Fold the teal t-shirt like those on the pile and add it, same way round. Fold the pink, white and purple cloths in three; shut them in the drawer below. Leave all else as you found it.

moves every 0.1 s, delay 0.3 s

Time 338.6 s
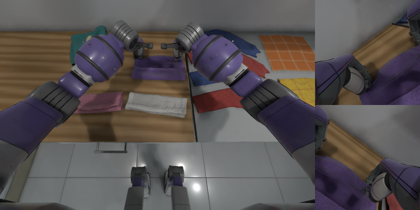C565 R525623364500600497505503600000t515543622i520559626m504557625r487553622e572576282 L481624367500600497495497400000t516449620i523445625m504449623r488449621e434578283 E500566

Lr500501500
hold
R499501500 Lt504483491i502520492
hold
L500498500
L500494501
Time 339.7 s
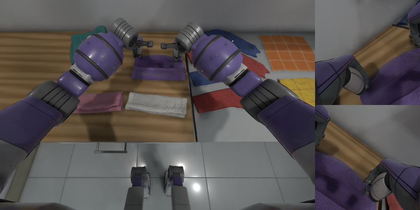C565 R525624364500600497505503600000t515543622i522558625m503557625r487552622e572576282 L481621367500600497495497400000t514450620i517443626m504450623r488451622e434577284 E500566

hold
L500500500
hold
hold
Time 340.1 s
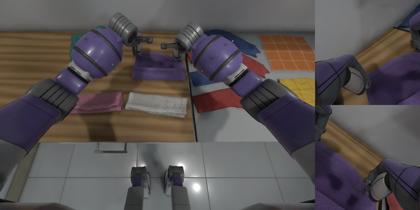C565 R525624364500600497505503600000t515543622i522558625m503557625r487552622e572576282 L481618368500600498495498400000t515450620i517443626m504450623r488451622e434576284 E500566

L500500502t503489495i503516493m500502499r500498500
L501500504t501503501i503508497m500497501r500494500
L501500506501500500500t500517504i503495500m500489502r500491500
L502501507t500514503i501498500m499493502r500494500
L501501507501501500500t500517503i501493500m500491501r500491500
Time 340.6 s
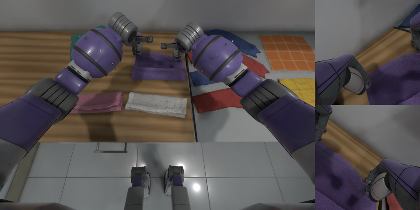C565 R525624364500600497505503600000t515543622i522558625m503557625r487552622e572576282 L481618368500600497495497400000t515450620i519444626m504450623r488450621e434576285 E500566

L501501507502501500500t500506501i500497500m500497500r500496500
L501501506t500508500i500492500m500492500r500492500
L502502505t500502501i500498500m500497501r500497500
L501502505501501500500t500507501i500493500m500493501r500493500
